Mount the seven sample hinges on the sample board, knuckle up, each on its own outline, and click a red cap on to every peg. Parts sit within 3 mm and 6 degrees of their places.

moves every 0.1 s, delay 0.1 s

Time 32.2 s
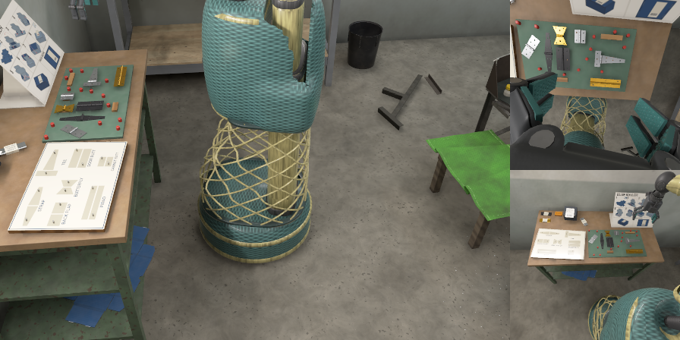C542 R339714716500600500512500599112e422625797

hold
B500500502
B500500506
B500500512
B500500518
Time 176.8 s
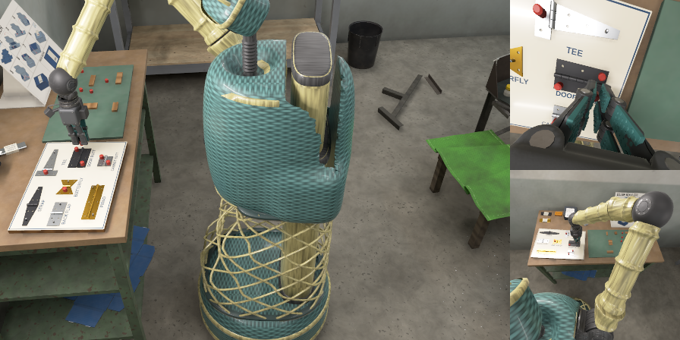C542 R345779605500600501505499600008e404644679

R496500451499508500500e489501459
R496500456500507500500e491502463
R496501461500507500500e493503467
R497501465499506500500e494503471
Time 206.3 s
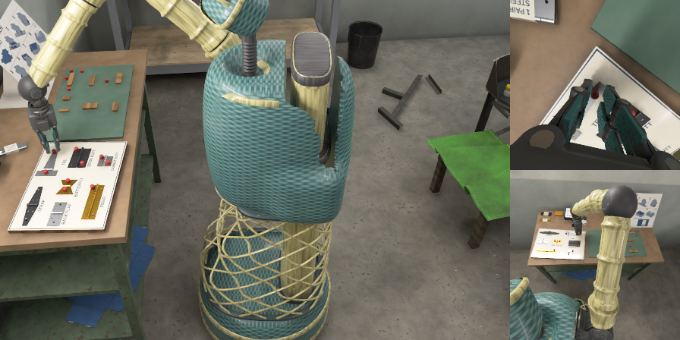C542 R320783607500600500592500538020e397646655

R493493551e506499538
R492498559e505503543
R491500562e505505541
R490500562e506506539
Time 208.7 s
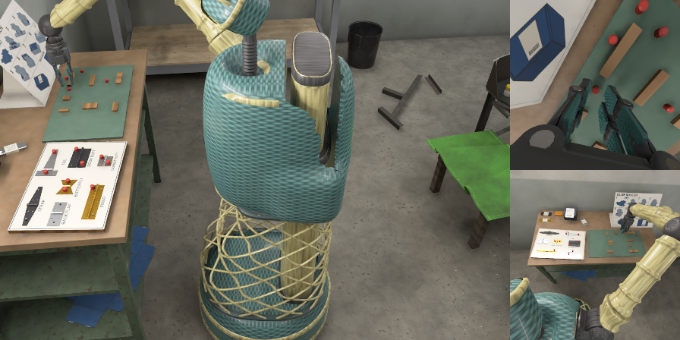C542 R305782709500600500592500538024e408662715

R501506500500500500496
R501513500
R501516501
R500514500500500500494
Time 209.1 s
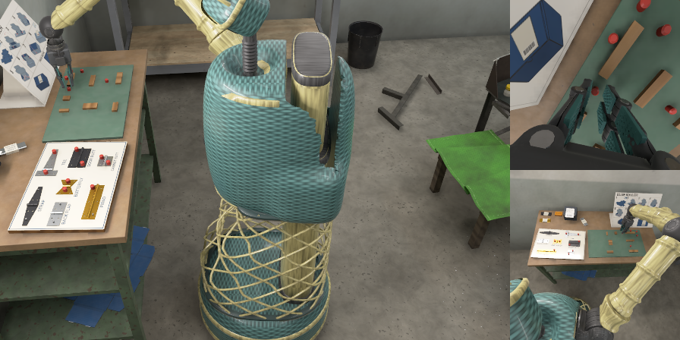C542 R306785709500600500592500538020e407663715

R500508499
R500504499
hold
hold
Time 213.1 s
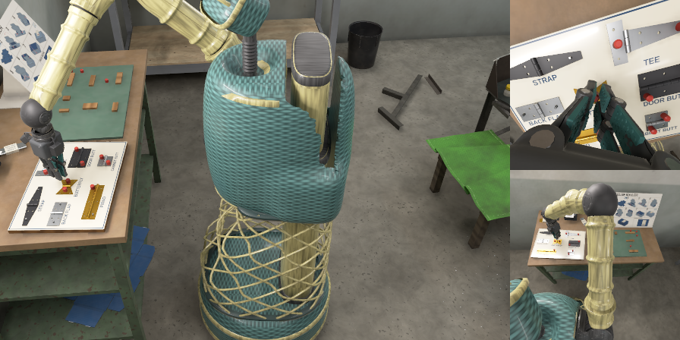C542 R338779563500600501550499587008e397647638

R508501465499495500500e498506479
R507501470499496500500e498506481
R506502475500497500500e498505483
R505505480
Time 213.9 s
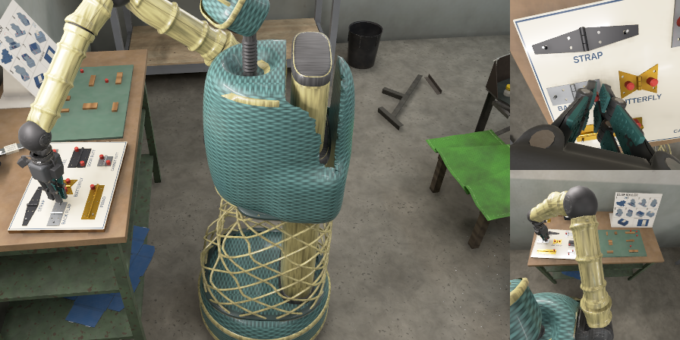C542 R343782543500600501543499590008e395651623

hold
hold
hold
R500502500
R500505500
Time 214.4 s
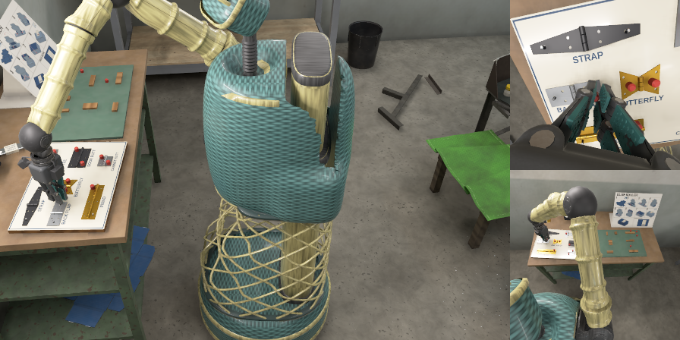C542 R343783543500600500543500590008e395652622

R500507500
R500506500
R500504500
hold
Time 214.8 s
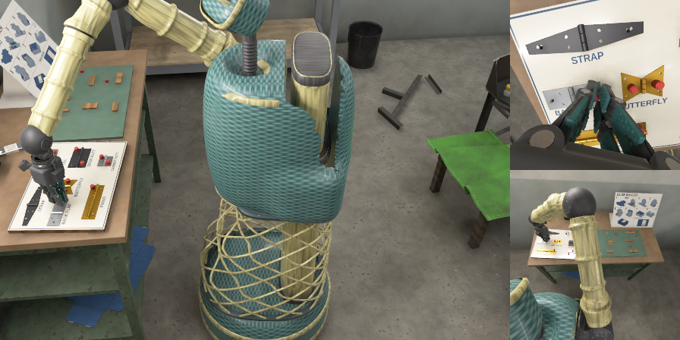C542 R342786543500600500543500590008e394653621

hold
hold
R500504500
R500509500
R500511499
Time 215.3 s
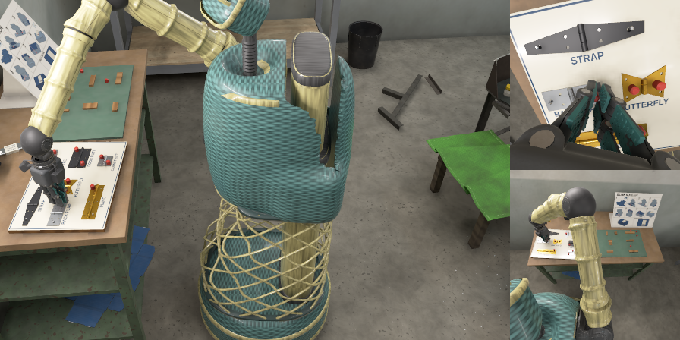C542 R342787543500600500543500590008e394654621

R500513500
R500514500
hold
R500509500e496506501
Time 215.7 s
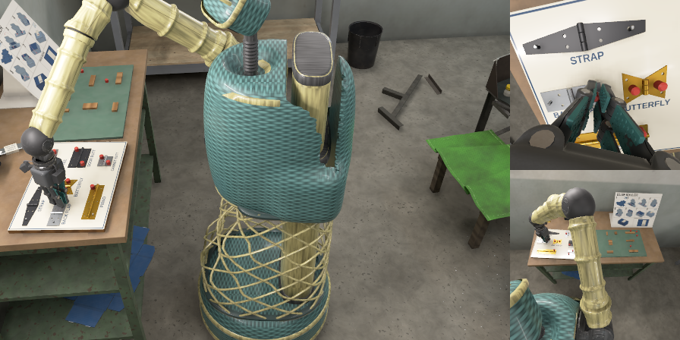C542 R342787543500600500543500590008e394654620

R500504500
R500501500
R500498500
hold
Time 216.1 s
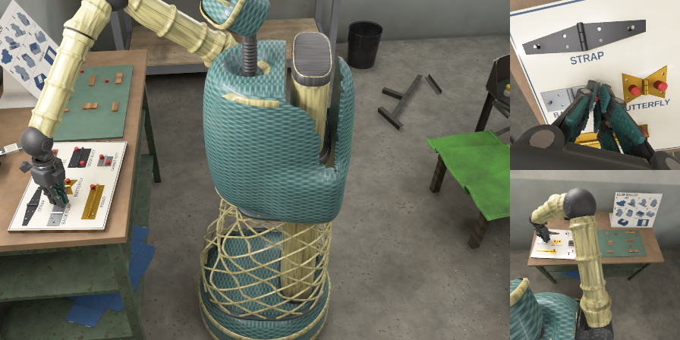C542 R342787543500600500543500590008e393654621

hold
R500497500
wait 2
R500497500500500500512
hold
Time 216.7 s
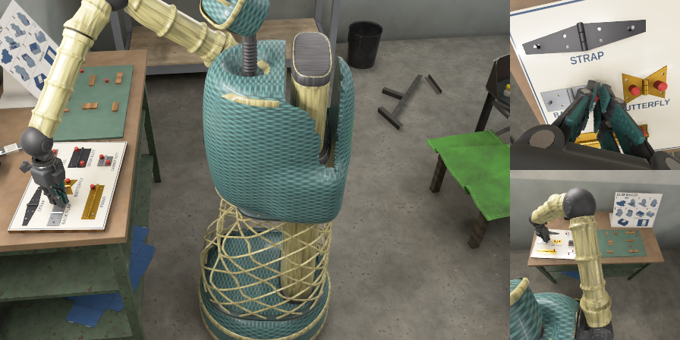C542 R342787543500600500543500590008e394654621

R500498500
hold
hold
hold
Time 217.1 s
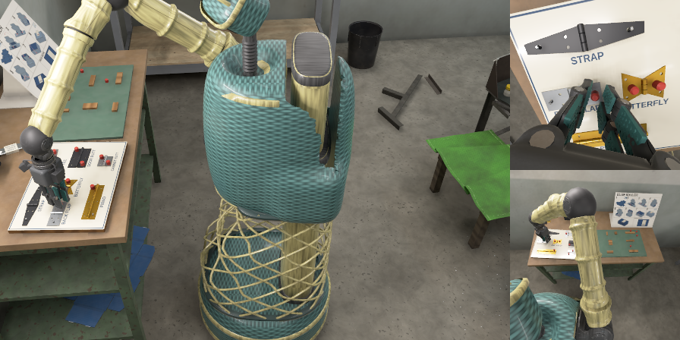C542 R342786543500600500543500590020e394654621

hold
R500491502500500500504
R500483507
R500483523
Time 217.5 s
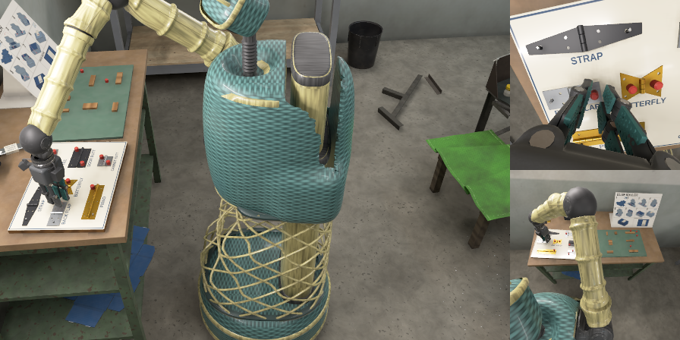C542 R342784544500600500543500590020e394653622

R500489540e505486535
R499494554e505487544
R499497563e507487547
R500499565500500500500e508489548
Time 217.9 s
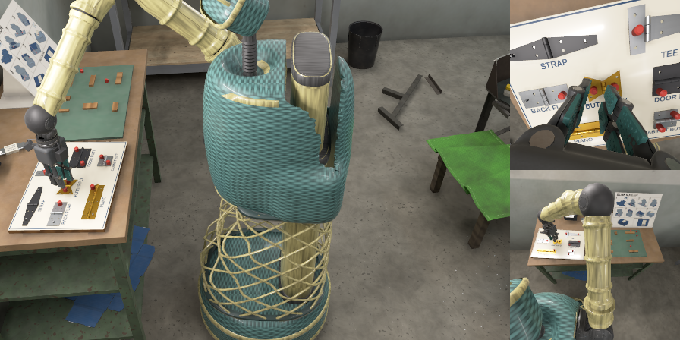C542 R342780563500600500543500590024e397647635

R500499565e508491548
R499500565e510493548
R499500565e511495547
R500500565e513496547
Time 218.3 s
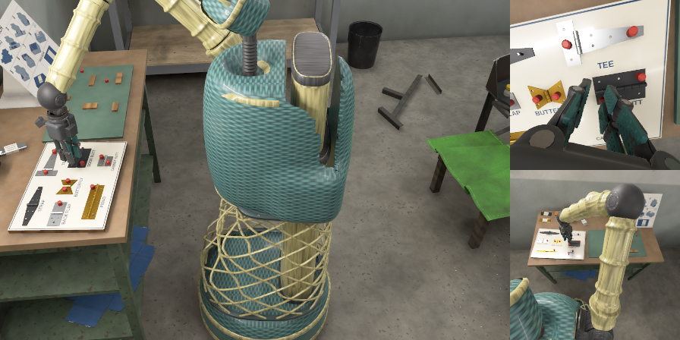C542 R342780592500600499543501590024e401643657

R499499565e514497546
R499499565e515499546
R499499565e517500546
R500499565e518502545
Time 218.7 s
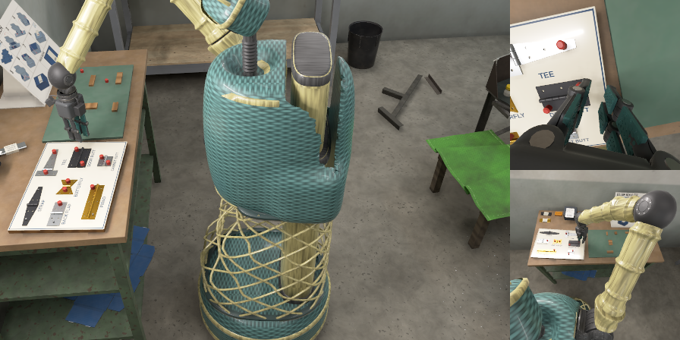C542 R342779620500600499543501590024e407642679

R499500565e519504544
R499500565e520505543
R499499564e522506542
R499499564e522508541
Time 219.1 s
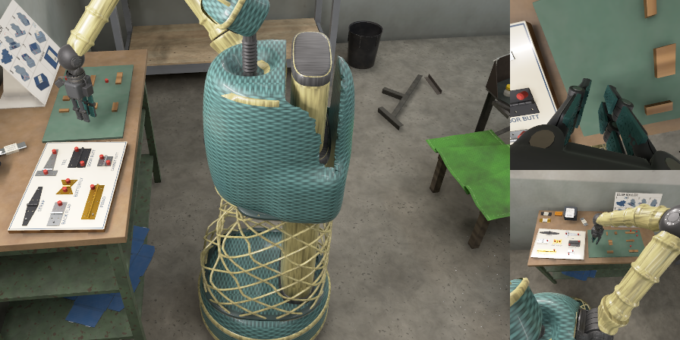C542 R342780649500600499543501590024e415644700

R499499565e523509540
R498499565e524510538
R499499564e523512535
R499499562e523512532
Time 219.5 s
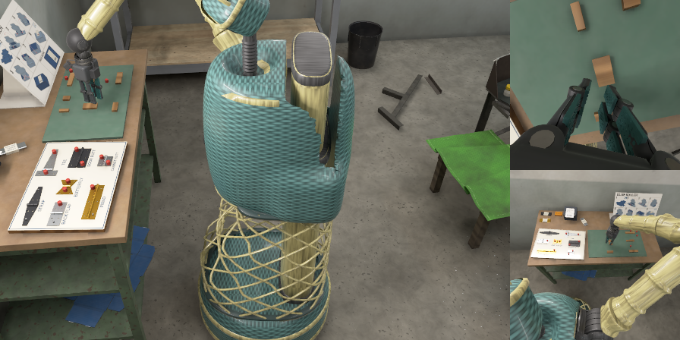C542 R341780677500600499543501590024e426648718

R499498558e521511528
R499499553e518511524
R498498548e516510521
R498499543e514510518
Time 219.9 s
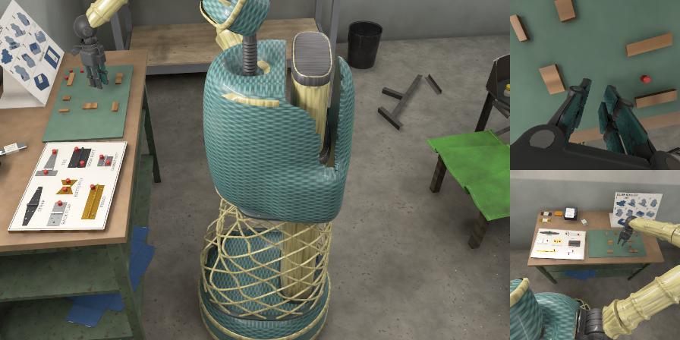C542 R341780702500600499543501590024e435654732

R499499539e512509515
R499500533e510508512
R499500529e507506510
R499502522e505506508
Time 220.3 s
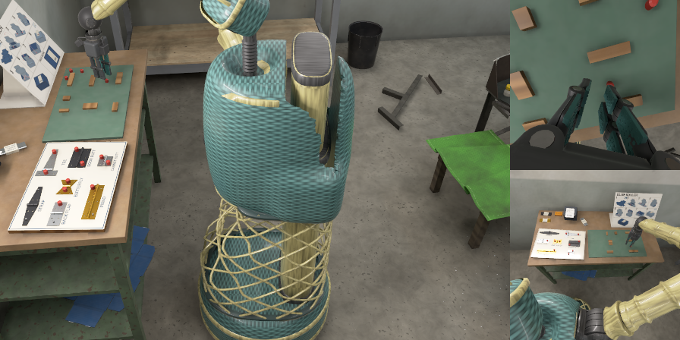C542 R341780718500600499543500590024e441659740

R499503516
R500506509
R500506503
hold
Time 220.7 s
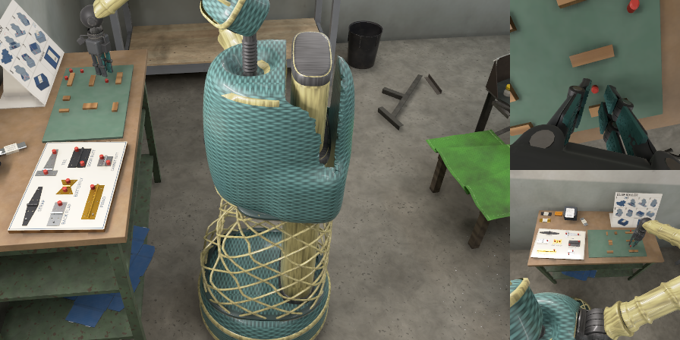C542 R341782724500600500543500590024e442662743

hold
R500500499
R500500499
hold
hold
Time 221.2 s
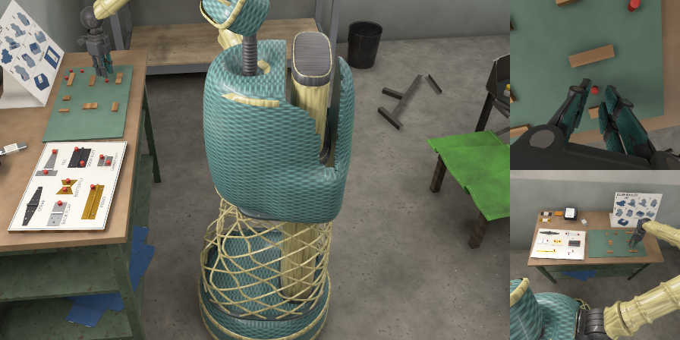C542 R341783724500600500543500590024e441662742

hold
R500499498
hold
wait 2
R501506500500500500496
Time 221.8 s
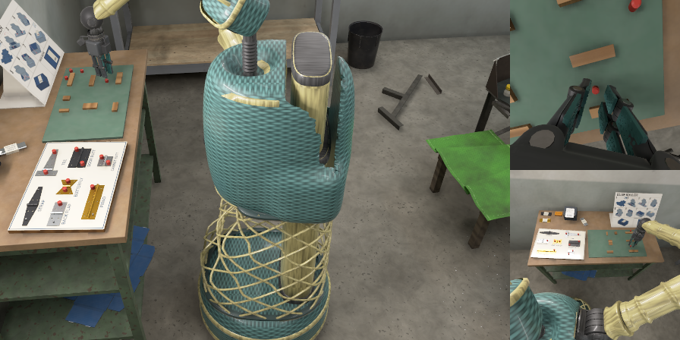C542 R341783724500600500543500590024e441662742

R501513500
R500516500
R500514499500500500494e495506502
R500508499e498505503
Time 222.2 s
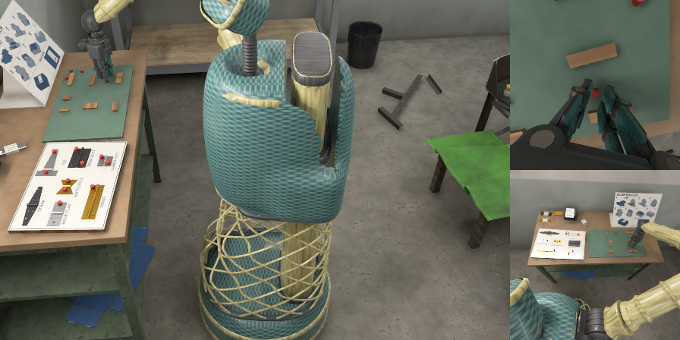C542 R341787724501600500543500590020e439663742

R501504499
hold
hold
R500500500500500500495
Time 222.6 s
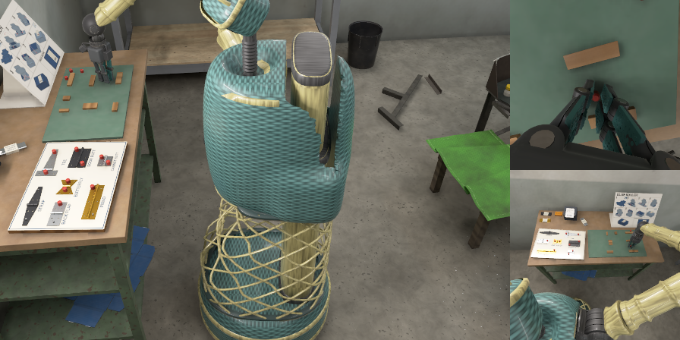C542 R341790724500600500543500590014e438664743

hold
hold
R500500500500500500495
R500500500500500500495
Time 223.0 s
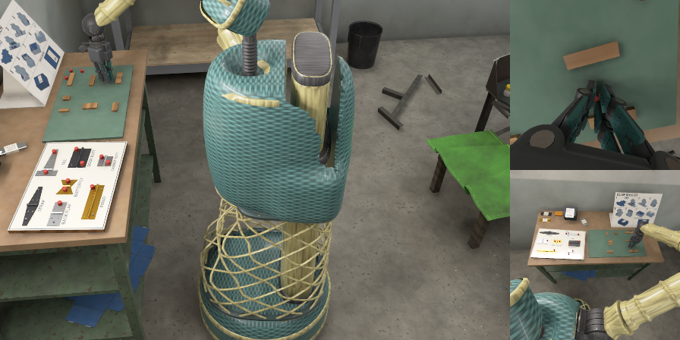C542 R341790724500600500543500590010e438665743

R500500499500500500495
hold
hold
hold
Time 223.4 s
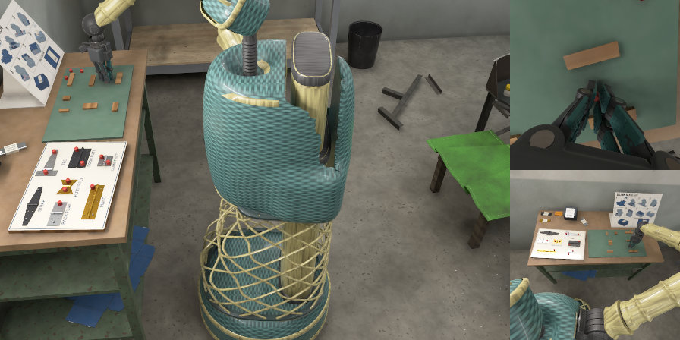C542 R341790724500600500543500590008e438665743

R500491500
R500482497
R499475486501501500500
R497473472501503500500e500483486
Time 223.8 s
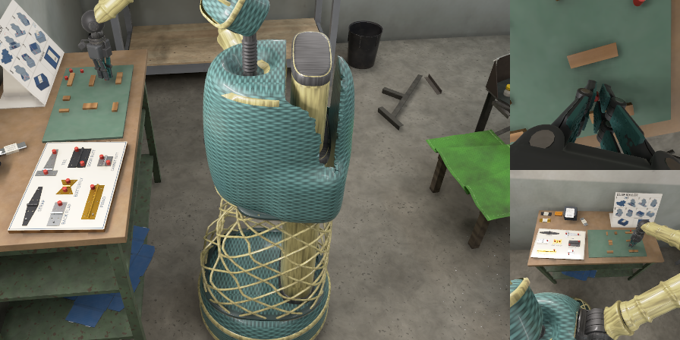C542 R341785723500600500543500590008e440663743

R494481455500505500500e490483479
R493492444500506500500e479482472
R492498439500507500500e474483467
R492500437499507500500e473485465
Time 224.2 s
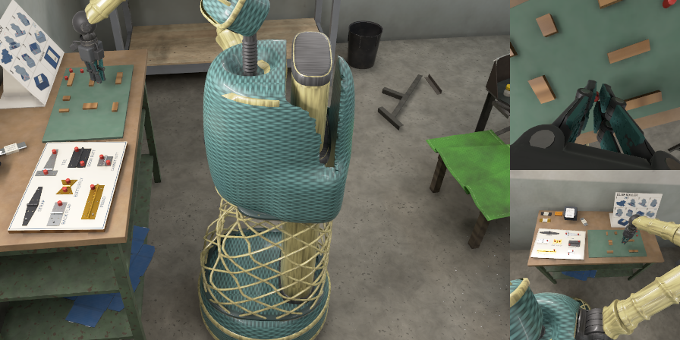C542 R338778703500600501550499586008e435655733

R493500437499507500500e474486464
R493500437499507500500e474487462
R492500437499507500500e475489460
R492500438499507500500e475491459
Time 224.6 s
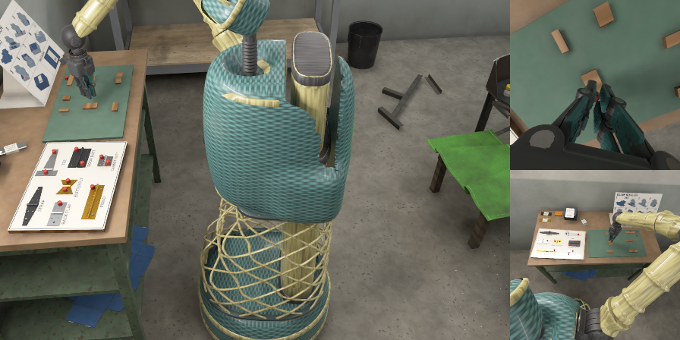C542 R335778676500600501559499580008e423648716

R492500438500507501500e476492458
R492500437499506501500
R493500437499507500500
R492499438499507500500e480496454
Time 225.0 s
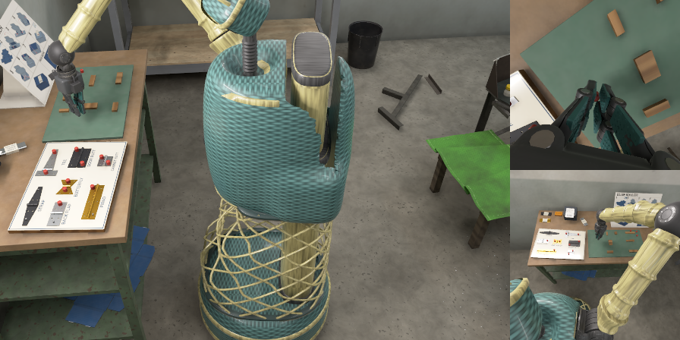C542 R332779648500600501567499574008e413644696

R492500438499507500500e481499456
R492500438499507500500e482500455
R492500438500507501500e484501454
R493500438500507501500
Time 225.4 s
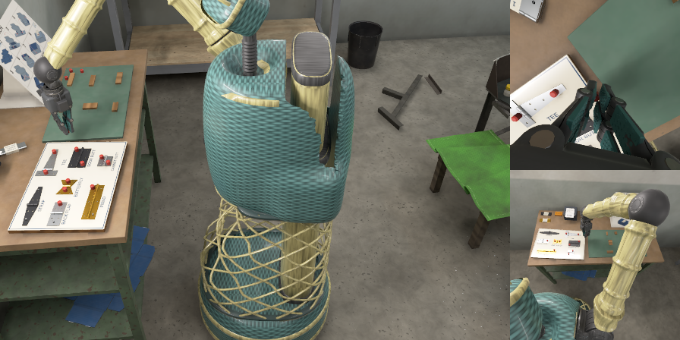C542 R328778621500600500575499566008e404643675

R493500439499507500500
R492499440499506500500e489506456
R492500444499506500500e490508459
R493500448500506501500e492508461
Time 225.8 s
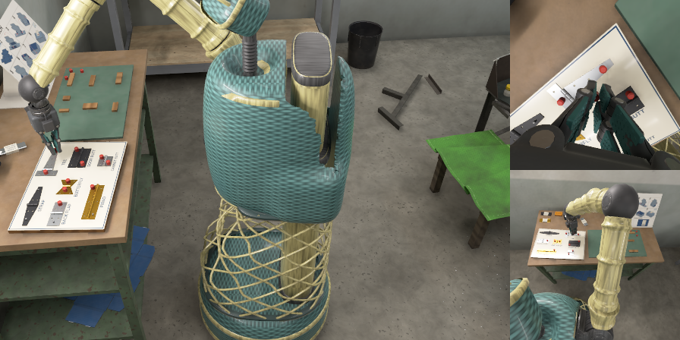C542 R325778594500600500581499558008e399645654

R494500452500505501500
R495500456499505500500
R496500460499505500500
R496501465500504500500
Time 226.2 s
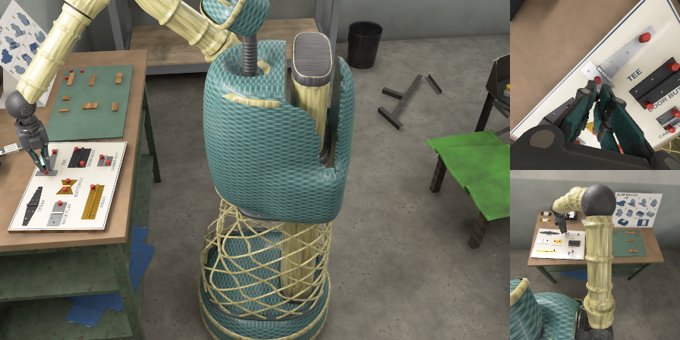C542 R323779574500600500586499551008e396648637

R497501470500503501500e495508480
R497502475e495508485
R497505481499501500500e496508487
R498507486
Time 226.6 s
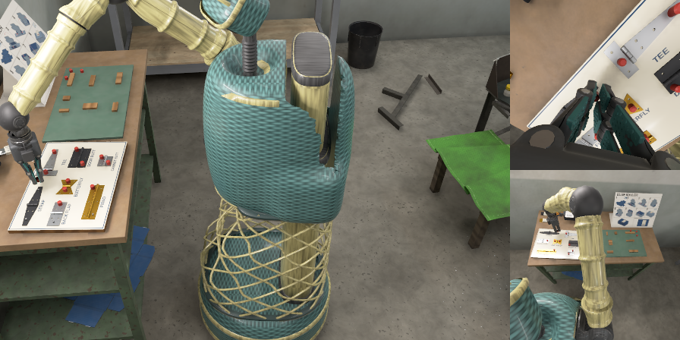C542 R321779561500600501588500548008e394652627

R499507492
R500506498
R500504500
hold
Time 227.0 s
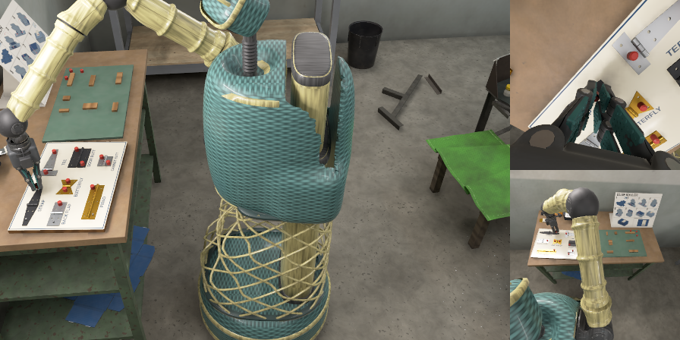C542 R321782559500600500588500547008e393654624

hold
hold
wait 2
R501500501
hold
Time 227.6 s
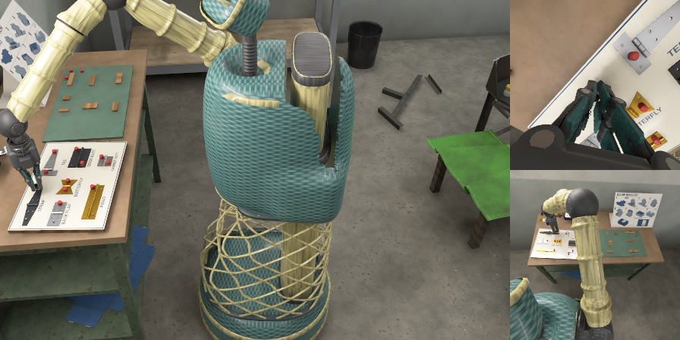C542 R321783559500600500588500547008e392654624

hold
R500500500
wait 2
R500502500
R500505500
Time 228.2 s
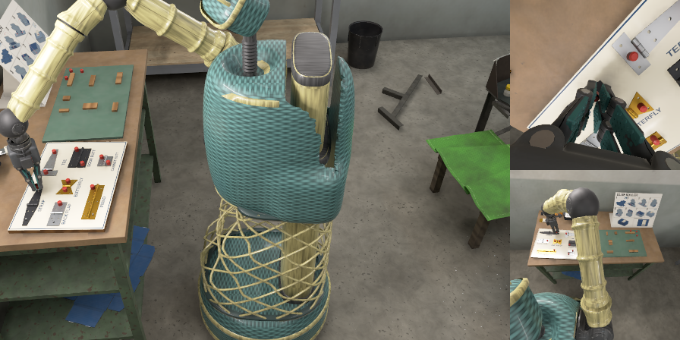C542 R321783559500600500588500547008e393654624

R500507500
R500507500
R500505500
hold
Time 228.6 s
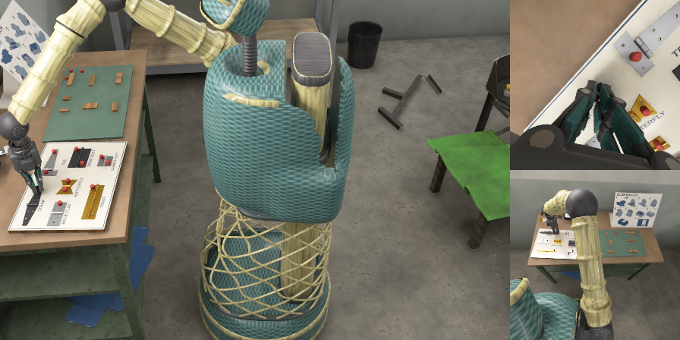C542 R321786559500600500588500547008e392656623

hold
hold
R500504500
R501509500
R500511499
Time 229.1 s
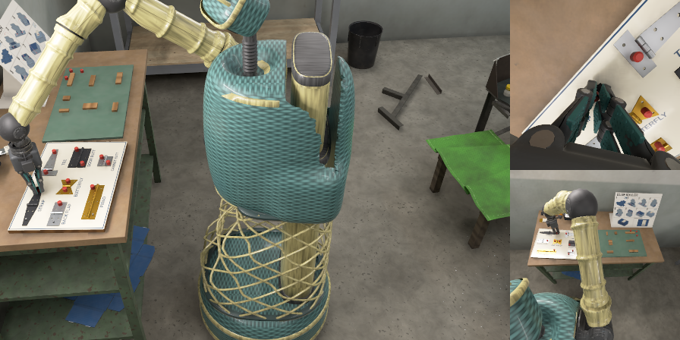C542 R321787559500600500588500547008e391656623

R500513500
R500514500
hold
R500509500
R500504500e498502502
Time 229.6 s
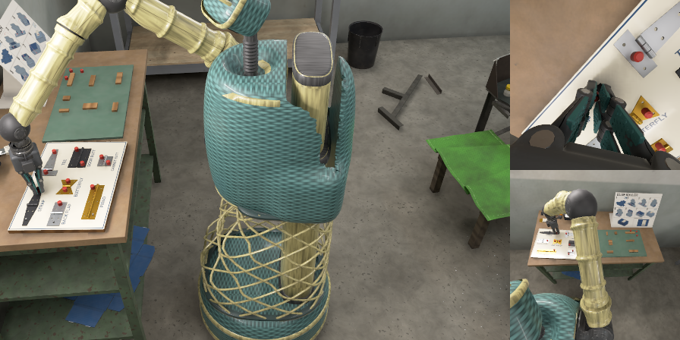C542 R321787559500600500588500547008e391656622

R500501500e499500502
R500498500e500499501
Re501499501
R500497499
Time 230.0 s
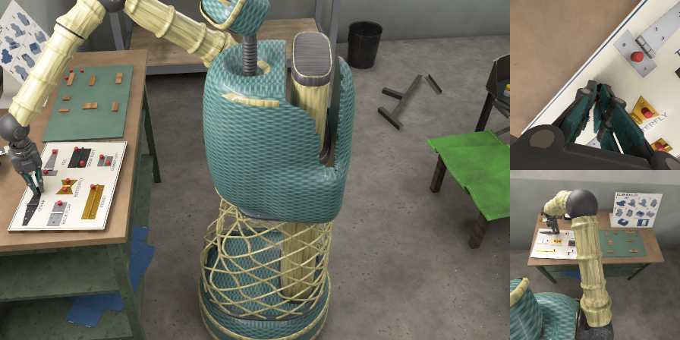C542 R321787559500600500588500547008e391656623

hold
hold
R500497500500500500512
hold
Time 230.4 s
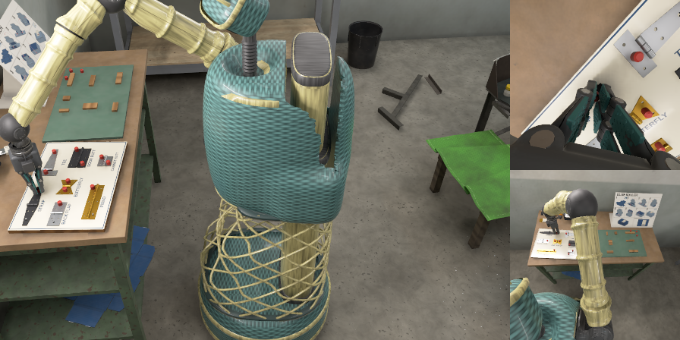C542 R321787559500600500588500547008e391656623

hold
hold
hold
hold
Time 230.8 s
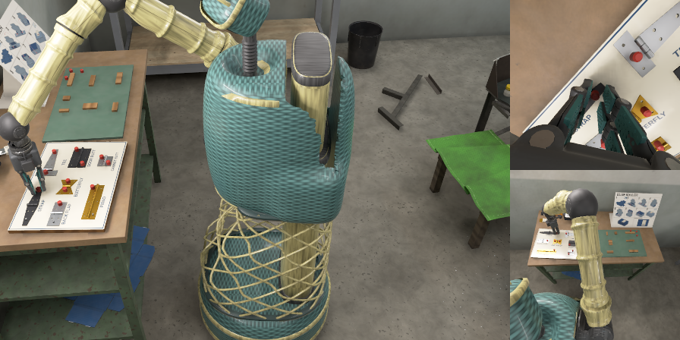C542 R321786559500600500588500547020e391656623

hold
R500492501500500500504
R500484506
R499483521
R498488538e504488530
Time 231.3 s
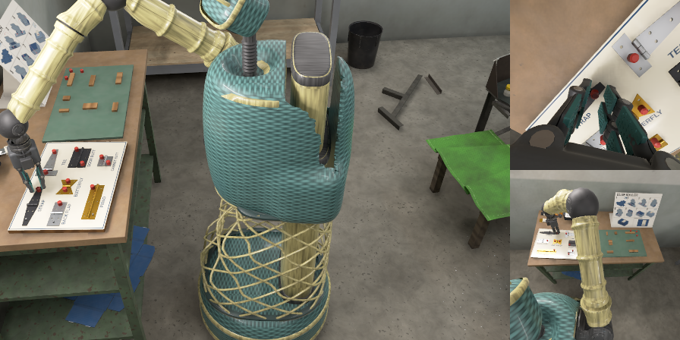C542 R321783560500600500588500548024e393654624

R496494552e503489539
R497499559500500500500e503490542
R497499561e504492543
R497499562e506493542
